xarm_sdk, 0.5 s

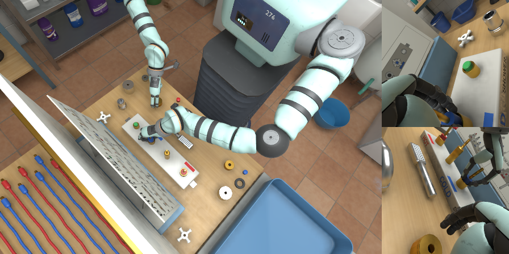R 376 -154 43, 0 0 -100, 81 59 0, 57, tips 12 4 104, 20 74 105, 5 74 105. L 517 -30 64, 2 1 -100, -79 61 -1, 16, tips 13 -24 104, 20 -50 105, 5 -55 105. Base. Camera 653 234 881, -32 -22 -92, -71 70 9
right.set_servo_cartesian([375.9, -154.3, 42.6, 179.9, -0.1, 126.4])
right.set_gripper_position(605)
right.move_thumb(12.3, 4.1, 104.5)
right.move_index(20.0, 73.8, 105.4)
right.move_middle(5.5, 74.4, 104.9)
left.set_servo_cartesian([516.5, -30.1, 64.0, -179.3, 1.3, -127.8])
left.set_gripper_position(164)
left.move_thumb(13.1, -24.1, 104.5)
left.move_index(20.4, -49.8, 104.9)
left.move_middle(5.5, -54.6, 105.2)
base.move(0.0, 0.0, 0.0)

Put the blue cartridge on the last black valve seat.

right.set_servo_cartesian([375.7, -154.0, 42.9, 179.8, -0.1, 126.5])
right.move_thumb(12.3, 4.2, 104.5)
right.move_index(20.2, 74.3, 105.3)
right.move_middle(5.6, 74.8, 105.3)
left.set_servo_cartesian([518.3, -26.8, 79.2, -180.1, 0.5, -128.2])
left.set_gripper_position(240)
left.move_thumb(12.2, -21.2, 104.5)
left.move_index(20.5, -55.5, 105.0)
left.move_middle(5.5, -57.1, 105.2)
base.move(0.0, -0.1, 0.0)
